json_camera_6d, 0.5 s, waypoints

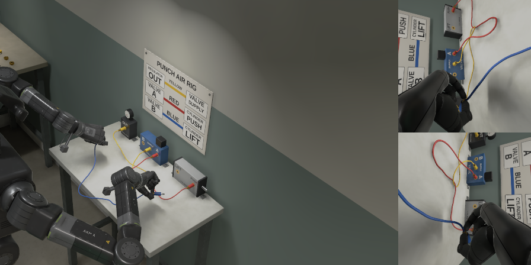R -173 240 1877, 53 68 50, -2 -58 81, 0, tips 17 36 107, 19 56 108, 7 45 63, -10 42 57, -22 42 51. L -434 46 2094, 0 29 96, -99 -16 4, 0, tips 18 -35 106, 19 -55 108, 7 -45 63, -10 -42 57, -22 -42 51. Base. Camera 1400, 10 -80 -59
{"right": {"position": [-0.173, 0.240, 1.877], "rotation": [-0.849, 0.439, 0.295, -0.020, -0.584, 0.812], "gripper": 0.000, "thumb": [0.017, 0.036, 0.107], "index": [0.019, 0.056, 0.108], "middle": [0.007, 0.045, 0.063], "ring": [-0.010, 0.042, 0.057], "little": [-0.022, 0.042, 0.051]}, "left": {"position": [-0.434, 0.046, 2.094], "rotation": [-0.168, 0.944, -0.285, -0.986, -0.162, 0.044], "gripper": 0.000, "thumb": [0.018, -0.035, 0.106], "index": [0.019, -0.055, 0.108], "middle": [0.007, -0.045, 0.063], "ring": [-0.010, -0.042, 0.057], "little": [-0.022, -0.042, 0.051]}, "base": [0.000, 0.000, 0.000]}

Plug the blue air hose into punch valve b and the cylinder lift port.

{"right": {"position": [-0.155, 0.193, 1.951], "rotation": [-0.784, 0.619, 0.047, -0.406, -0.569, 0.715], "gripper": 0.000, "thumb": [0.018, 0.043, 0.103], "index": [0.020, 0.049, 0.104], "middle": [0.007, 0.044, 0.063], "ring": [-0.011, 0.042, 0.057], "little": [-0.021, 0.042, 0.051]}, "left": {"position": [-0.345, 0.053, 2.109], "rotation": [-0.476, 0.851, -0.222, -0.848, -0.377, 0.372], "gripper": 0.000, "thumb": [0.018, -0.042, 0.103], "index": [0.020, -0.048, 0.104], "middle": [0.007, -0.045, 0.063], "ring": [-0.011, -0.043, 0.056], "little": [-0.021, -0.042, 0.051]}, "base": [0.000, 0.000, 0.000]}
